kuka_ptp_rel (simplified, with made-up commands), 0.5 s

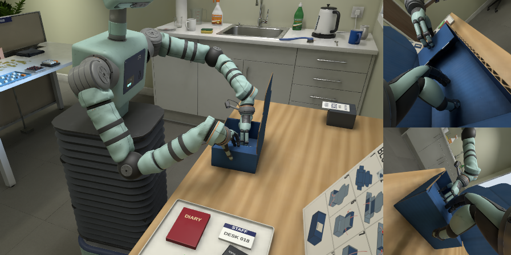R joints 32 15 0 104 89 -103 -31, 520 -116 72, 34 20 -92, 10 96 24, 53, tips 12 7 105, 18 73 105, 3 72 105. L joints 76 42 -77 81 112 -48 -22, 539 43 15, 1 -1 -100, -20 98 -1, 43, tips 12 -11 104, 18 -67 106, 4 -68 106. Torso joints 207. Base. Camera 615 -1030 658, -23 85 -48, 97 26 -1

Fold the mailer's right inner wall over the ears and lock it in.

R: PTP_REL {A1 -1.20, A2 -1.65, A3 4.42, A4 -3.01, A5 4.45, A6 4.31, A7 -12.79}
R: GRIP(40.5)
R: SET_thumb({thumb_x -0.1, thumb_y 7.9, thumb_z -0.9})
R: SET_index({index_x 0.0, index_y -2.0, index_z 0.0})
R: SET_middle({middle_x 0.0, middle_y -6.9, middle_z -0.8})
L: GRIP(42.3)
L: SET_thumb({thumb_x 1.2, thumb_y 0.3, thumb_z 0.0})
L: SET_index({index_x 0.9, index_y 0.1, index_z -1.3})
L: SET_middle({middle_x -0.9, middle_y 1.0, middle_z -0.5})
